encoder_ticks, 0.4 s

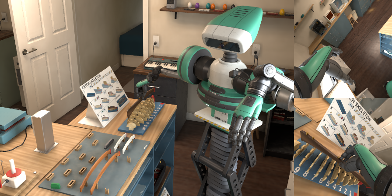R joints -52 7 79 107 56 -59 -5, -25 -676 154, 0 0 -100, 51 -86 0, 4, tips 15 40 124, 21 60 126, 3 57 125, -10 40 64, -21 39 58. L joints 50 88 -15 128 83 -94 46, 369 335 486, -1 0 -100, -99 -16 1, 96, tips 15 12 123, 21 -106 124, 4 -106 125, -12 -107 122, -28 -104 102. Torso joints 444. Base. Camera 1248 894 1074, -59 -70 -42, -76 65 -1
1453,2133,2950,3264,2688,1375,1988,4,15,40,124,21,60,126,3,57,125,-10,40,64,-21,39,58,2614,3048,1878,3502,2993,983,2567,96,15,12,123,21,-106,124,4,-106,125,-12,-107,122,-28,-104,102,444,0,0,2048

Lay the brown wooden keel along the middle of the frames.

1460,2128,2945,3227,2697,1399,1951,0,15,48,122,21,57,125,4,53,122,-10,40,63,-21,39,58,2615,3048,1879,3501,2993,982,2566,96,15,12,123,21,-106,124,4,-106,125,-12,-107,122,-28,-104,102,443,0,0,2048
